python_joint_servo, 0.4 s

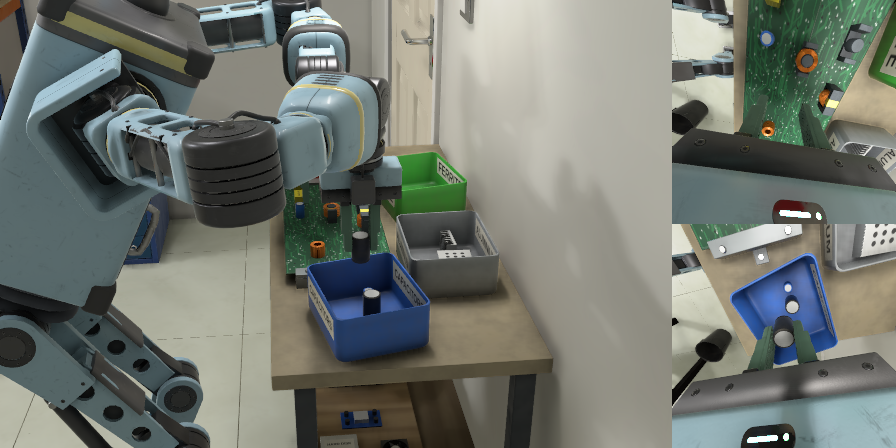R joints 143 71 -112 131 -82 87 -25, 380 -316 112, 0 0 -100, 99 -13 0, 25. L joints 122 6 -95 106 93 -84 1, 375 -51 74, 0 0 -100, 99 -15 0, 43. Torso joints 398. Base. Camera 129 -1362 660, 18 88 -44, 98 -21 -2
right.servo_j([2.499, 1.245, -1.960, 2.278, -1.439, 1.510, -0.442])
right.gripper.move(0.025)
left.servo_j([2.135, 0.097, -1.666, 1.848, 1.630, -1.467, 0.025])
left.gripper.move(0.043)
torso.move(0.398)
base.move(0.000, 0.000, 0.000)

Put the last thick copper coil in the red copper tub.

right.servo_j([2.358, 1.324, -2.043, 2.263, -1.625, 1.398, -0.516])
right.gripper.move(0.000)
left.servo_j([2.101, -0.143, -1.692, 1.656, 1.610, -1.437, 0.075])
